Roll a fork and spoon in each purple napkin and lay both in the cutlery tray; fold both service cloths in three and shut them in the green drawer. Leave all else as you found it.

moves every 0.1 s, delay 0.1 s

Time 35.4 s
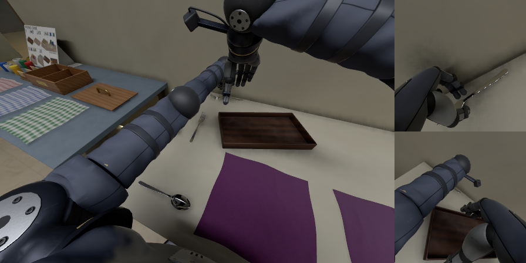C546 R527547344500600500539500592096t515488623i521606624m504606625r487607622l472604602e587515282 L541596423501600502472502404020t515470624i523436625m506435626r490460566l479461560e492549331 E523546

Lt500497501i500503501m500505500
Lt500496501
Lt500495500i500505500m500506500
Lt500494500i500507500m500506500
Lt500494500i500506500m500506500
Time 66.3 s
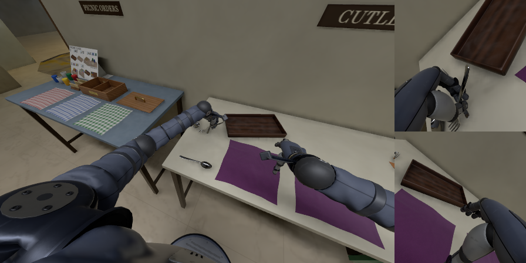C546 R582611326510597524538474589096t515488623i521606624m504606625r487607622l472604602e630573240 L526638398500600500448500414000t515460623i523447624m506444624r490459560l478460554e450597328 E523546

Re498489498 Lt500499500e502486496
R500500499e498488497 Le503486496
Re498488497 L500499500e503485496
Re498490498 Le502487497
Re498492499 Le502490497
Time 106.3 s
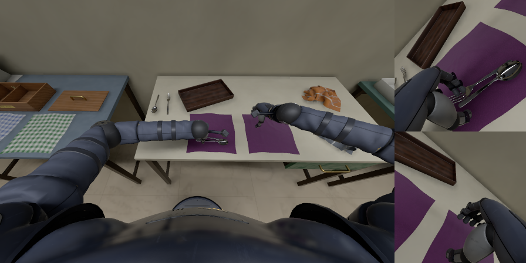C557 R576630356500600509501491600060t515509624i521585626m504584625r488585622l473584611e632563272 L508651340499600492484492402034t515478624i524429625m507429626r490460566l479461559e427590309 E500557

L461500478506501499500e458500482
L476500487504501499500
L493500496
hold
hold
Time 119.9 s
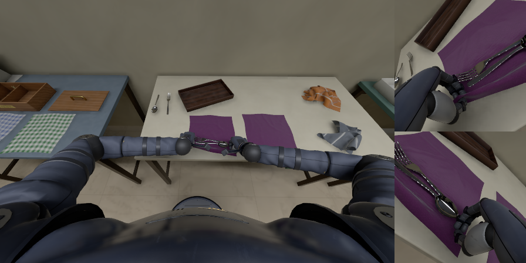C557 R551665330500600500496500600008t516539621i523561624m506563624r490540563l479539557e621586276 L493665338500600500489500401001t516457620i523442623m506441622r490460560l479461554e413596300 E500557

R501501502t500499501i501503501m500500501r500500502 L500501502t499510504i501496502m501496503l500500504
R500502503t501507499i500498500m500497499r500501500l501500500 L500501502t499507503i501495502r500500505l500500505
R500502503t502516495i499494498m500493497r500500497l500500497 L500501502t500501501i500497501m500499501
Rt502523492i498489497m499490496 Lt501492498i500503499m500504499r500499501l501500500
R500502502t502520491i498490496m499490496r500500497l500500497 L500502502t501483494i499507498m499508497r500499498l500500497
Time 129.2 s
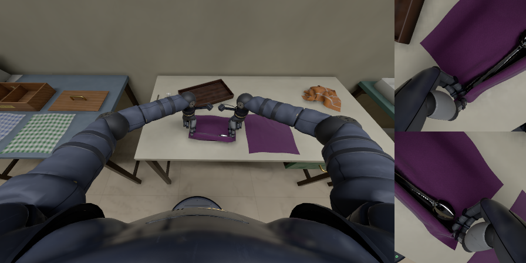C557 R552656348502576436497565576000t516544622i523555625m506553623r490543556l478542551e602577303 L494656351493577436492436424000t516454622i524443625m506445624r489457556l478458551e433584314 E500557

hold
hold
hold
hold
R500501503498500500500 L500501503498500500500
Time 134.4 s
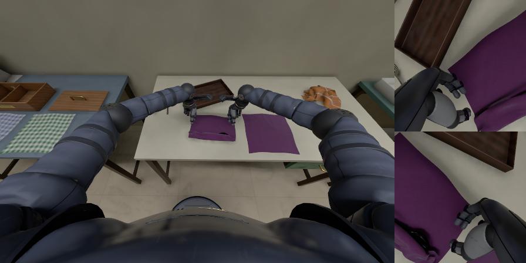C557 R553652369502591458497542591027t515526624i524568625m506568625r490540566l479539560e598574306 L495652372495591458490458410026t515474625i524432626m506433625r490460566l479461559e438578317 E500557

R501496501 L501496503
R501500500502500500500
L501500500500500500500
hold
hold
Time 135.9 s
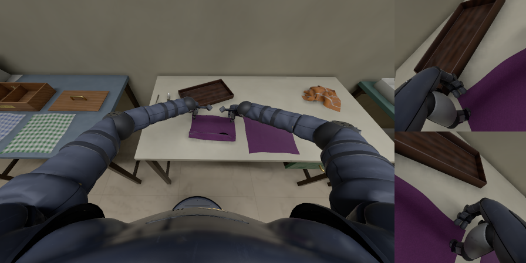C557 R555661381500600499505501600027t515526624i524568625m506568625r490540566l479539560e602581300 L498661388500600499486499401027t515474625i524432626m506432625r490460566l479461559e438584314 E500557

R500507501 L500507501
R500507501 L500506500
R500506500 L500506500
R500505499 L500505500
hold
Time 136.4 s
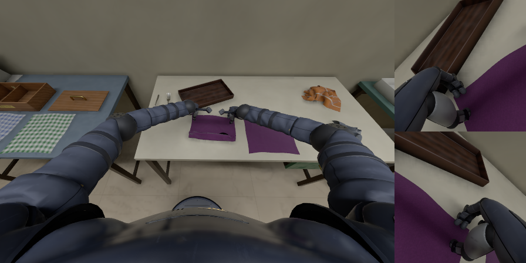C557 R555664382500600500505500600027t515526624i524567625m506568625r490540566l479539560e601583300 L498665389500600500486500401026t515474625i523433625m506432625r490460566l479460559e440586314 E500557

hold
hold
R501503499t500502500i500498500m500498500 L500503499t500499500
R501502497t500509498i500495499m500496499r500500499l500500499 L499503497t501492498i500504499m500503499r500500499l500500499
R500502496t501519495i499490498m499491497r500500497l500500497 L499503496t502483495i499509498m500508497r500500497l500500498
R500502497t503526491i498487496m499487495l501500497 L499503496t503475491i499513496m500512495l501500497
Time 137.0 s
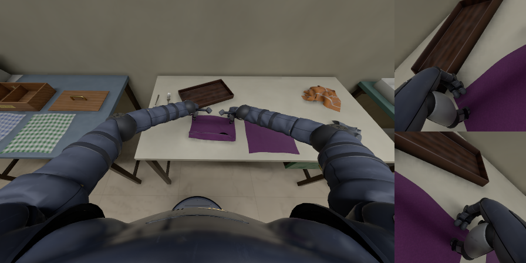C557 R555665381500600500505500600018t515531623i524564625m506565624r490540566l479539559e601583300 L498665389500600500486500401020t515469623i523435625m506434625r490460566l478460559e440586314 E500557

R500502497t502520492i498489496r500500497l501501497 L499502496t502479492i499511497m500511496r500500497
R501501497t501509497i499494498m500494498r500500497l501501497 L499501497t501490497m500506499r500500497l501499498
R500500496t498487507i501503503m501504505r500501503l500500503 L499500497t498513507i501497503m500497505r500500503l500501503
R500500496t499488507m501503505 L499500497t498512506i501498502m500498504
R500501497t499493505i501500502m500501503 L499501497t498507505i501500502m500500503
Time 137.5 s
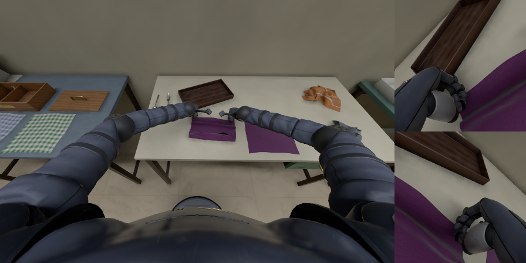C557 R555665380500600500505500600000t516542622i523557624m506557624r490540564l479539558e602584299 L498665387500600500486500401000t516458622i523442624m506443624r490460564l479461558e438586313 E500557

R500502497t500502501i501497501m500496501r500500501 L500502497t500499502i500503501m500504501l500500501
R500503497t500505500i501495500m500495500 L500502496t500496500i500504500m500505500
R500503497t500505500i500494500m500495500 L500503496t500494500i500506500m500505500
R500503497t500505500i500494500m500495500 Lt500495500i500505500m500505500
Rt500505500i500494499m500494500 Lt500496500i500505500m500505500
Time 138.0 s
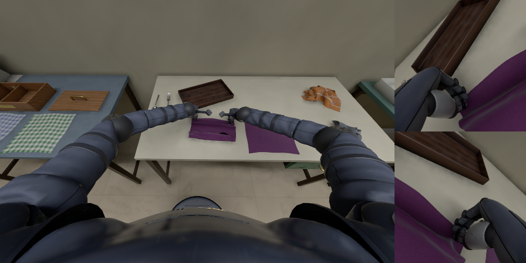C557 R555664378500600500505500600000t515542625i524553626m506552626r490540566l479539560e603584298 L498665385500600500486500401000t515457625i524447626m506448626r490460566l478461560e436586313 E500557

Rt500506498i499496498m500497498 Lt500495499m500502499
Rt501517494i497491497m499493496r500500498l500500498 Lt502486495i498508497m499506496r500500498l500499499
Rt503529488i495486494m498487493r500500497 Lt503475490i496512495m499511494r500500497l501500497
Rt503532486i495483493m498484492r500500497l501500497 Lt504468485i495515493m499516492r500500497l501499497
Rr500500497 Lm498515492r500500497
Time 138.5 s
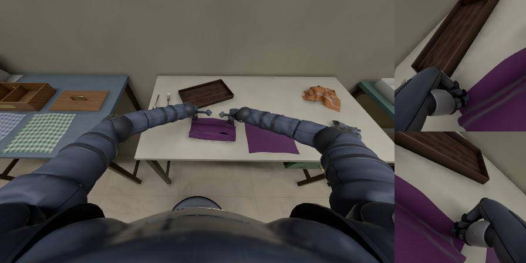C557 R555664378500600500505500600000t515545625i525548625m507548625r490540564l479539558e603584298 L498665385500600500486500401000t515455625i524451625m507450625r490460564l479461558e436586314 E500557

Rt503531485r500500497l501501497 Lr500500497l501499498
Ri496484493r500500497 Lr500500497l500500498
Rr500500497l500500498 Lr500500497l500500498
Rr500501497l500500498 Lr500499497l500500498
Rl500500498 Lt503471486r500499497l500499498
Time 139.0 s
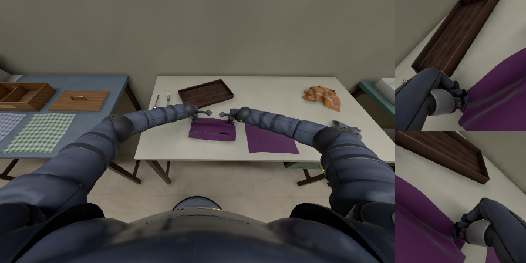C557 R555665378500600500505500600000t515546625i523549625m506547625r490540560l479540554e603584298 L498665385500600500486500401000t516453624i524450625m507452625r490460560l479460554e436586313 E500557

Rr500501498l500501498 Ll500499498
R501502503r500501498 L500502503r500499498l500499498
R501502509l500501499 L501502509
R501502514r499501499l500501499 L501502515r500499499l500499499
R501502514r499501499 L502502515i495515493r499499499
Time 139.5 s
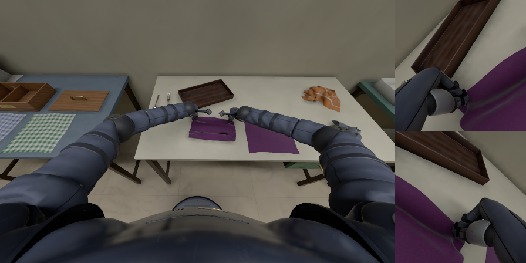C557 R555665381500600500505500600000t515546625i524549625m506547625r490542557l478541551e602584299 L498665388500600500486500401000t516453625i524450625m507452625r490458557l478459551e438586314 E500557

R501502512 L501502513r499498499
R501502510r500501499 L501502510
R501502508 L501502508
R500502505 L501501505
R500500503t503527487i496486494m499489493r500500501 L500500503t502474488i495513495m498511494
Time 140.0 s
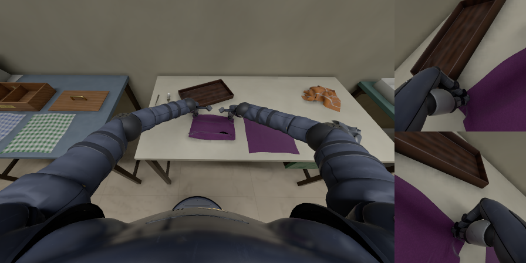C557 R556665385500600500505500600000t515546625i524549625m506547625r490543556l478542551e599584302 L499665393500600500486500401000t516453624i525451625m507452625r489457556l478458551e444586314 E500557

R500496501t501509495i500499499m500503498r500499503l501499503e502495502 L500496501t501492496i498500499m500497498r500502502l501502502
R500494498t500483501i502518501m501520501r500499504 L500493498t499518501i501484501m501479502r501503508l501503504
R500495494t501471500i502527500m501528502r500498507l501498507 L499495495t499530500i500476500m501471501r500502506l501502507
R500497491t500473501i502523500m500520501r500499504l500499504 L499498491i500480500m501478501
R499499489t500483499i499514499m500514499 L499499488t500518499i499486499m499488499r500500502
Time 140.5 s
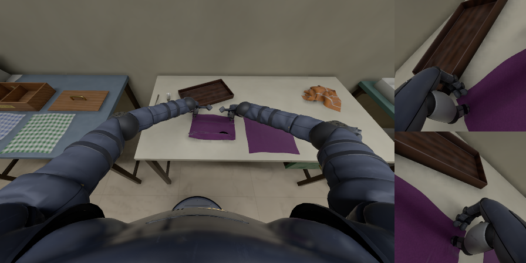C557 R556663384500600500505500600028t515526625i525569626m506570626r490541562l479540556e600582301 L499663391500600500486500401028t515473625i525431626m508428626r490459562l479461557e442585314 E500557

R499500489r500500502l500500502 L499500489i499493499r500500502l500500502e489498499
R500501492 L499501491t500503500r500500502
R500501495m500501500r500500502 L499500494r500500502
R500500497t500499500r500500502l500500501 Lr500500502
hold
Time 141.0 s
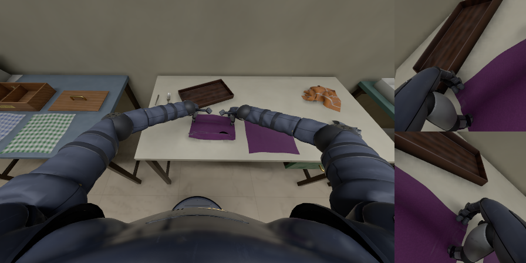C557 R555663379500600500505500600047t515516624i524578626m506578625r490541565l478539559e603582299 L498663386500600500486500401048t515485624i524422625m507421625r490460565l478461559e437585314 E500557

hold
hold
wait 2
R500502500 L500502500
R500504500 L500504500
R500506500 L500506499
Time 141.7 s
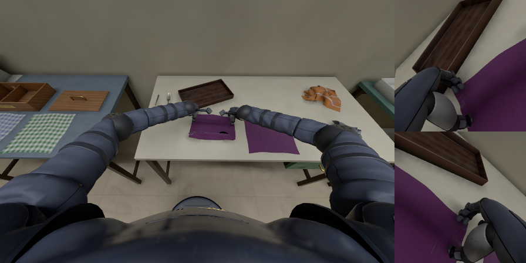C557 R556663379500600500505500600047t515515624i524578626m506578625r490541566l478539559e603583299 L498664386500600500486500401048t515485625i524421625m507421625r490460566l478461559e437585314 E500557

R500505500 L500506499
R499503499
Ri500501500
hold
Lm499500500
Rt500503500i500499500m500499500 Lt500497500i500501500m500501500
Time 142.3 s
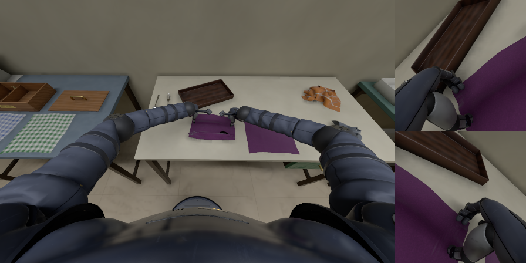C557 R556665380500600500505500600048t515515624i523578626m506578625r490541566l478539559e603584299 L498665387500600500486500401048t515485624i524421625m506421625r490460566l478461559e438586314 E500557

Rt501512499i500494499m500495499r500500498l501500499 L499503499t501488498i500506499m500506499r500500498l501500499
R500503497t502521496i499489498m500490498r500500497l501500497 L499503498t502478496i499511499m500510498r500500497l501500497
R500502496t502528492i499485497m500486496r500500497 L499502497t503472493i499514498m499514497r500500497
R500502497t502523493i499487498m500487497r500500497l501500497 L499502497t502478493i499513498m499512497r500500497l501500497
R500501498t501512497i500491499r500500497 L499502497t501488496i499509498m500509498r500500497
R500500497t500501501m500496500r500500497l500500498 L499501497t499499501i500504500m500504500r500500497l500500498
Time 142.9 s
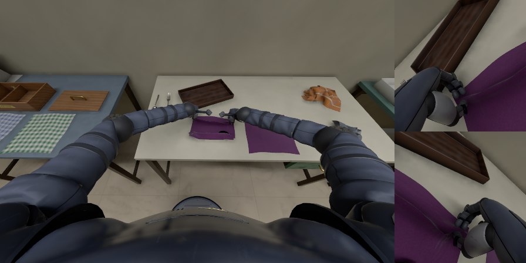C557 R555665378500600500505500600004t517544618i522563623m506564622r490540563l479539556e603584298 L498665385500600500486500401005t517457618i523436623m506436622r490460563l479461556e437586313 E500557

R500500497t499495504i500499501m500499502r500500497l500500498 L499500497t499506504i500500501m500500502r500500497l500500498
R500500497t499494503m500500502 Lt499507504l500500498
R500500497t499491503i500503501m500502502r500500501l500500501 L500501498t499507503i501499501r500499497l500499498
R500501498t499490504i501504502m500503502r500499503l500500504 L499501497t499505502m500500501
R500501498t499489503i501504502m500503502r500500506 L499501497t499504502i501499501l500499499
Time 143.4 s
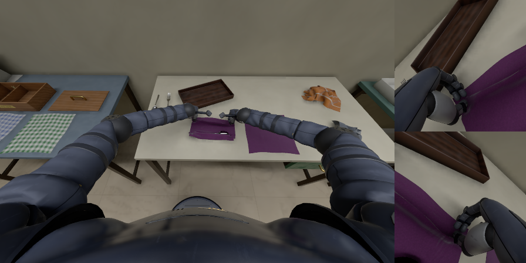C557 R555665377500600500505500600005t516540621i522560624m506561623r490540559l479540554e604584297 L498665384500600500486500401006t516460621i523439623m506439623r490460558l479460553e436587313 E500557

R500501497t499496501i501504501r500500505l500500504 L500501497t500498500i500501500m500502500r500499501l500499500
Rt500508498i500499499m500496499r500501502l500500501 L500501498t501490497i499505499m500506498
R499502498t501518495i499493498m500492497r500501498l500500498 L500501498t502481492i498510497m500509496r500499500
R499502497t503525491i499489497m499488495r500500497 L500501498t502482492i498510497m500509496r499499499l500500499
R500501497t502519492i499491497r500500497l501501498 L499501498i499508498m500506498r499499498
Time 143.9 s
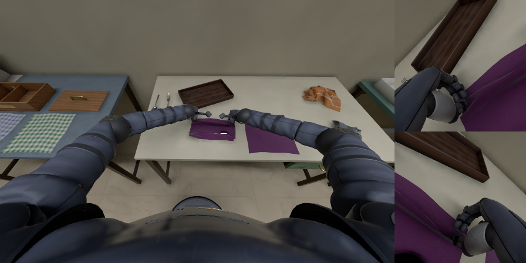C557 R555665376500600500505500600003t516541622i523560624m506559624r490540564l478539558e605584297 L498665383500600500486500401000t517453620i523444623m506444622r490458558l478459552e434587312 E500557

R500500497i499493497m499493497r500500497l501501498 L499501497
R500501497t501510495i499492497l501501498 L499501497t502489495i499509497m500505498l500499499
R500501498r500500497l500500498 L500501497t502488495i499510497m500506498
Ri498491497m500495498l500500498
R500501499t502510495r499501497l500500498 Lt502487494i498510496m499506498
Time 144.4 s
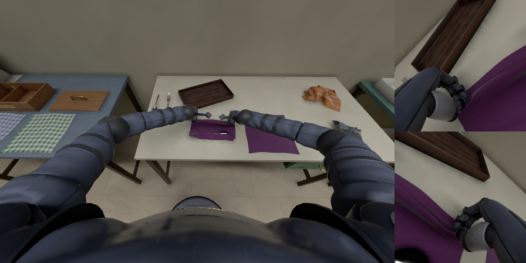C557 R555665374500600500505500600000t516552618i524557623m505552621r491540560l479540554e605584296 L497665381500600500486500401000t516451619i523445624m506448621r490457556l478458551e433587312 E500557

Ri498490497l500501498 Lt502486493i497511496m499507497
hold
Rm500495498r500501499l500501499
Rt502511495i498489496 L499502500t502486493
Rr500501499
Rr500501499
Rm500495498 Lm500506497
R500500499501500500500t502512494 L499500499500500500500
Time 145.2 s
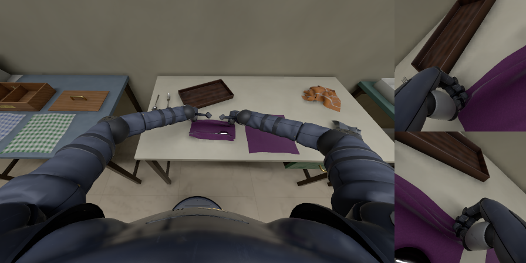C557 R555665374500600500505500600000t516552619i523557624m505551621r490542556l478542551e606584296 L498665381500600500486500401000t516451620i523445624m505450622r490457556l478458551e433587312 E500557

R500496497502500500500 L499495497502500500500i498512495
R500492496504500500500m500494497 L499491495504500500500
R500489495505500500500i498488496 L500488494505500499500t502485493
R500489495504500500500e507496496 L500487494505500499500e489496500
R499489496504500499500t499488506i500501501m501505504r500499504l501498504e506495497 L500488494504500499500
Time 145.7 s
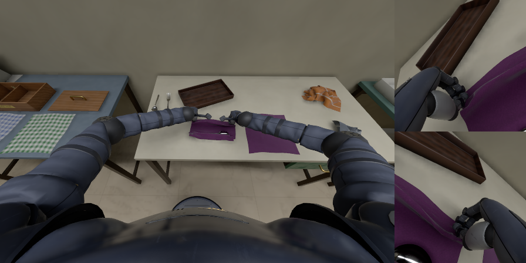C557 R555662372500600505505495600000t516553619i524556625m505550622r490543556l478542551e608584293 L497662379501600505486505401000t516451620i523445625m505450622r490457556l478458551e429587311 E500557

R499490496505500499500t499491506i499497501m501502504r500498510l501497508e506497496 L500489495504500499500t499507505i500503501m501499504r501502510l501503509
R500491495505500500500t499493504i499496500m501500502r500498509e507499494 L500489495504500500500m501499503
R500491496504500500500t498498502i499493499m501497501 L499490495504500500500t499505503i500505500m501500502
Rt499501499i499495498m500499499r500500501 Lt499494497i498507497m500504498r500500501l500500501
Rt499502499m500499499r500500498l500501498 Lt499494497r500500497l501500497
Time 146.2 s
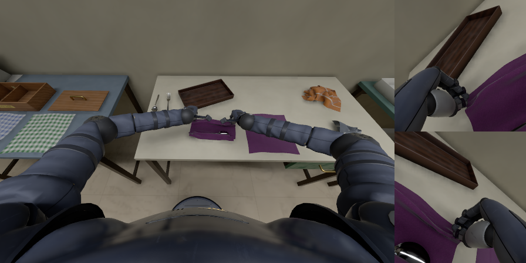C557 R555656370501599514505486599000t517546624i524555626m506551625r490540566l479539559e612582291 L497655377502599514486514402000t517455624i524446626m506449625r491459566l479461559e424586311 E500557

Rt499501499i499496499 Lt499498499i499504498m500502499
R499500496499500500500t499502499m500498499r500500497 L499500497499500500500r500500497
R498500480496499500500l500500498 L497500485496500500500r499500497l500499498
R496500466493498500500r500501498 L495500474494500501500t499498499i499503499m499500500r499499498
R495500462492498500500t499501499m500499500r500501498 L494501471493500501500
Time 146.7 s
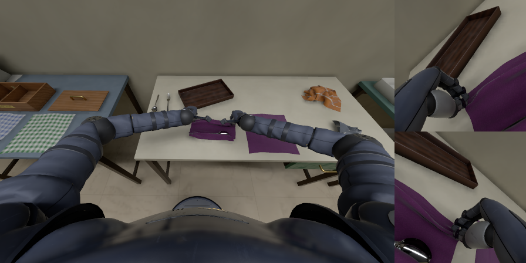C557 R555656366501599511505489599000t517546624i524554626m506550625r490540563l479540557e613582289 L496655373502599511486511402000t517455624i524447626m507450625r490460562l479461556e422586310 E500557

R495501464492499500500 L494502473492500501500
R496502470492499500500m499500500e507494496 L495504478491500501500t499499499e493496500
R497502477492498500500 L496505483491500501500
R498502485491498500500 L497505488492500501500
R498502490492498501500l501501499 L499504492493500501500
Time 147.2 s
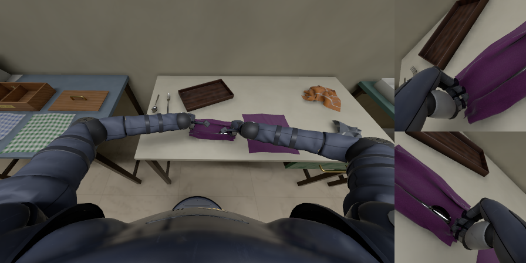C557 R552656348501600497501503600000t516545623i524554626m505550625r490541561l478540556e618580286 L493656360500600496486496401000t516455623i524446626m506450625r490459561l479460555e417585309 E500557

R499503495496499501500 L500505496495500501500
R500506497 L501506498
R500509499 L500508499
R500510500 L500509499
R500512499 L500510499t501488496i498508497m500506497
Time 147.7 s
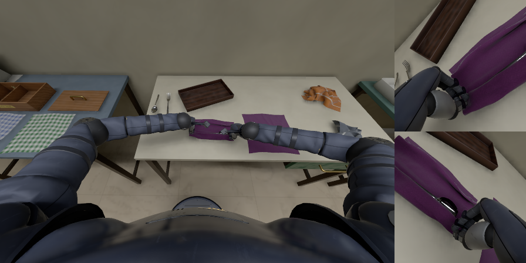C557 R552659345500599490500510599000t516545623i524554626m505550625r490541561l479540555e617580286 L493660357499599489486489402000t516455623i524447626m506450625r490459561l479460555e418586309 E500557

R500512499 L500510500t502478490i497513495m499510494r500500499l500500499
L499506500t502475488i496515494m499512493r500499497l500499498
Rt500508498i499494498m500497499
R500500500t501518493i498489495m500492496 Lm501507496r500499497l500499498
Rt503526488i496485493m500489493r499501498l500500499 Lr500499498l500499498
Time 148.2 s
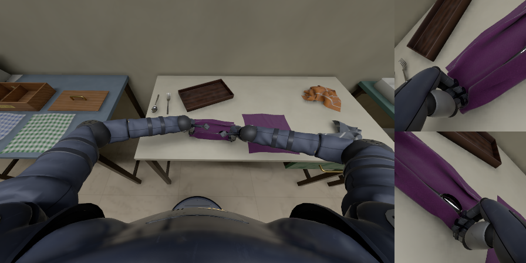C557 R552664345500599490500510599000t516546623i524554626m505550625r490541561l479540555e616582286 L493664357499599489486489402000t516450622i523446626m506455622r490458558l478459553e419587308 E500557

Rt502525488m500489493r500500497l500500498 Lr500499498
Rr500501497 Lt503481490i497516493
Rm500491495l500501498
Rr500501498
Rl500501499
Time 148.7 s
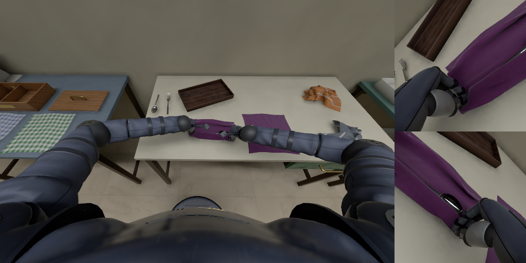C557 R552664345500599490500510599000t516551622i524554626m505547623r490542558l479541552e616582286 L493664357499599489486489402000t515448621i523446626m504457621r490457556l478458551e419587308 E500557

Lm501504497
Rr499501499l500500499
hold
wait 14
R500500504
R500500508
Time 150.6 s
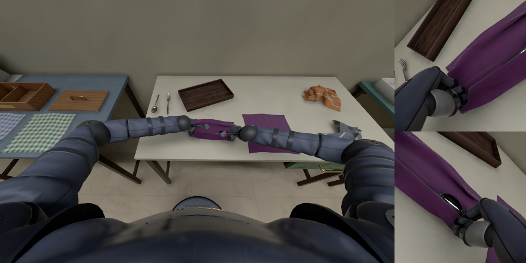C557 R552664345500599490500510599000t518550623i524555626m507547623r490543556l478542551e616582286 L493663357499599489486489402000t515448621i524446626m504458620r490457556l478458551e419587308 E500557

R501499510
R501499509
R501500509
R501500509
R501500509 L500500502
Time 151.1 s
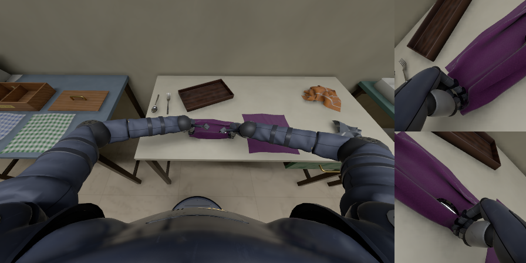C557 R552664350500599490500510599000t518550623i524555626m507547623r490543556l478542551e615582288 L493663357499599489486489402000t515448621i524446626m504458620r490457556l478458551e419587308 E500557

R501500509 L501500505
R501500509 L501500506
R502500509 L500500506
R501499509e496497506 L500500505
R501499510e496496507 L500499505
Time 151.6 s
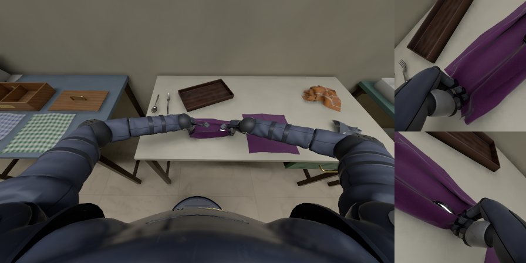C557 R553664355500599490500510599000t518550623i524555626m507547623r490543556l478542551e613582290 L493664359499599489486489402000t515448621i524446626m504458620r490457556l478458551e420587309 E500557

R501500509 L500500506
R501500508 L500500505
R500499505 L500500503
R500500502 L500500501
hold
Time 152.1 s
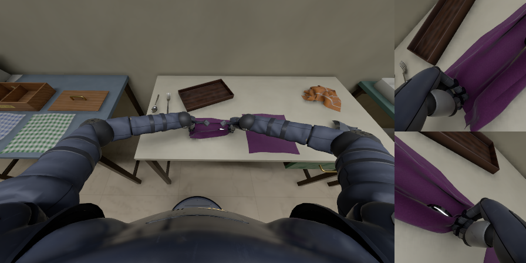C557 R553663359500599490500510599000t518550623i524555626m507547623r490543556l478542551e612581292 L493664362499599489486489402000t515448621i524446626m504458620r490457556l478458551e421587309 E500557

Lt502490495i498512496m501500501r500499498l500499498
Lt500498499i499507498m501496503
Lt499506501i500503499m501493504r500499498
Lt497506501i499503499m501493504r500501502l501501502
Lr500502504l501502503
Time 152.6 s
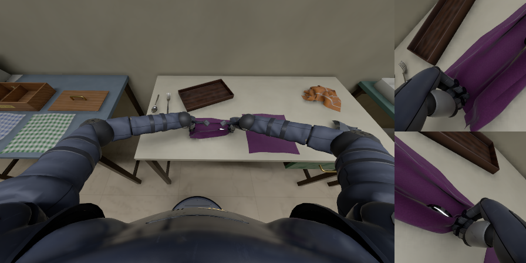C557 R553664359500599490500510599000t518550623i524555626m507547623r490543556l478542551e611581292 L493663362499599489486489402000t517451622i525445627m505458621r490456554l478457549e421587309 E500557

Lr500502504l501502504
Lt497503500r500501503
Lm500494503
Lr500500501l500500501
Lm500493504r500500501
Lt498503501i500502500
hold
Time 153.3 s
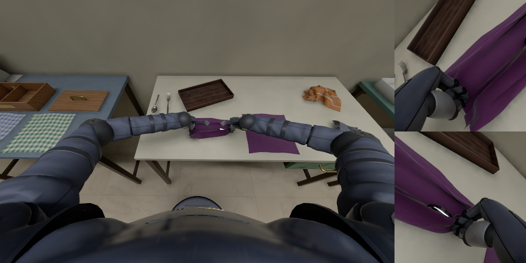C557 R553664359500599490500510599000t518550623i524555626m507547623r490543556l478542551e611581292 L493664362499599489486489402000t517452621i525446626m505457621r490459560l478459554e421587309 E500557

Lm500494503
hold
Lt498503500
hold
Lm499494503
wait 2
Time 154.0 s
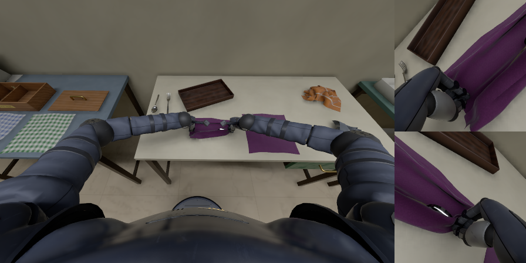C557 R553664359500599490500510599000t518550623i524555626m507547623r490543556l478542551e611581292 L493664362499599489486489402000t517453620i526447627m505454623r490459560l478459554e421587309 E500557

hold
hold
Lm500498501
hold
Li499502500
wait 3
Lm500499501
Lt499501501
hold
Li499502499
hold
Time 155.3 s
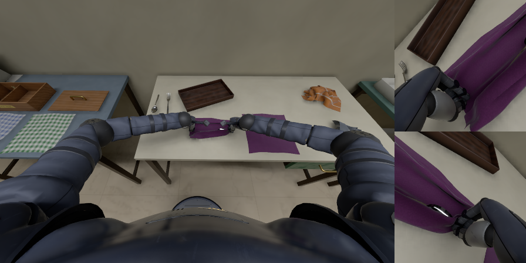C557 R553664359500599490500510599000t518550623i524555626m507547623r490543556l478542551e611581292 L493664362499599489486489402000t516455621i525448626m504451625r490459560l478459554e421587309 E500557

Lt499500500m501500500
hold
R500497500t500519490i496486494m498493495r500500501l500500501 L500497500t499503501i499500500m500498500r500500501l501501501
R501491500t499499498i499500498m500505499r500500503l501498502 L500492500t499514502i501490501m500487501r500500502l500500502
R501487500t498478502i501518500m500523502r501496506l501499504 L499488500t499528502i501478501m500475501r500500503l500500503e496491503
R501487499t498466502i500519500m500530503r500497508l501499505 L498486499t499529501i500476500m501474501r499499503l500500503
R502487499500498500500i499518500m500521503l500499504 L497486500501501500500i499483499m501482500r500500502
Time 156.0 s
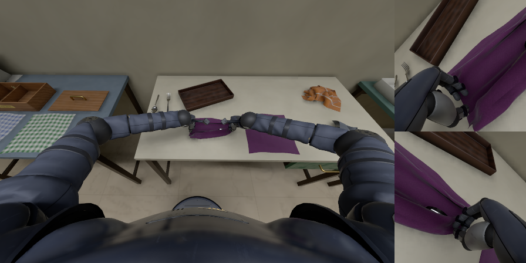C557 R554660359500599490500510599007t517540623i525565626m507560624r490541560l478540554e613580292 L493660362499599489486489402026t515474624i526433627m505433626r490459563l478460557e420585310 E500557

R505486500502493500500t499482500i499510499m499513500r500501503l500500502 L496487499503504499500r500500502
R509486501504490500500r500500502l500500502 L492487499504505499500t500503500l500501501
R515487500505489501500m500504500 L488486499504505499500t501500501r500501501
R519487500505488501500m500501500 L485486498505505499500r500501501
R522487501504489501500t500499500l501500501 L483487498505505499500i499500499m500501499l501500501
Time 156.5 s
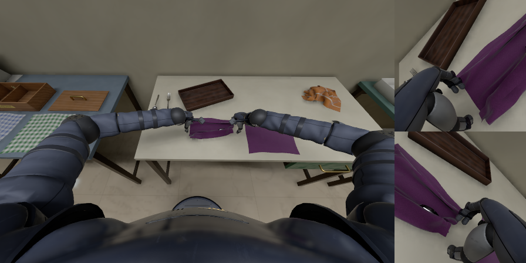C557 R559652359500600496484504599049t515515624i524579625m506579625r490540566l478540558e619575288 L489652362500600496479496402051t515487624i524421626m506420626r490459565l478461559e413582309 E500557

R518489501503491501500 L485490498503504499500
R509495500 L492495499501502500500
R502499500l500499501
hold
hold
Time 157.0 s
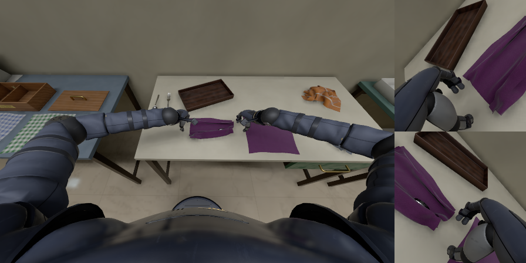C557 R565649360500600500474500597050t515514624i524579625m506579625r490540566l479539559e624570283 L484649361500600500474500403050t515486624i523421625m506421625r490459566l479461560e406579306 E500557

R496502505500502500500t500505500i500493500m500492500 L504502506500499500500t500495500i500504500m500504500
R492504511500505500500i500490500m500490500 L508503513500497500500
R490504513500506500500t500505500i500495500m500495500 L510504515500496500500t500495500i500504500m500504500e517501509
R491504513500506500500t500504500i500496500m500496500 L510505515500496500500t500496500i500504500m501504500
R491504513500506500500t500504500m500498500 L510504515500496500500t500497500i500504500m501504500
